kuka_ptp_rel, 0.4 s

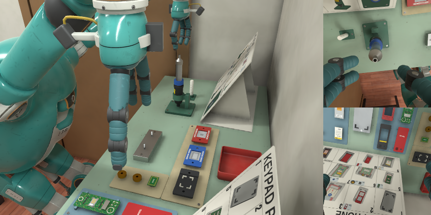R joints 165 35 98 54 52 111 30, 491 -490 357, 0 0 -100, 0 100 0, 126, tips 0 -75 146, 12 74 147, -12 74 147. L joints 152 63 -86 78 117 -108 118, 543 170 282, 0 1 -100, -39 -92 0, 52, tips 0 37 146, 12 -33 146, -12 -33 146. Torso joints 295. Base. Camera 563 -793 552, -8 87 -49, 100 9 -1

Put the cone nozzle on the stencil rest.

L: PTP_REL {A1 -3.23, A2 2.34, A3 0.14, A4 5.87, A5 -1.11, A6 3.78, A7 1.46}
L: GRIP(38.6)
L: SET_thumb({thumb_x 0.0, thumb_y -3.1, thumb_z 0.5})
L: SET_index({index_x 0.0, index_y 4.6, index_z 0.4})
L: SET_middle({middle_x 0.0, middle_y 4.6, middle_z 0.4})
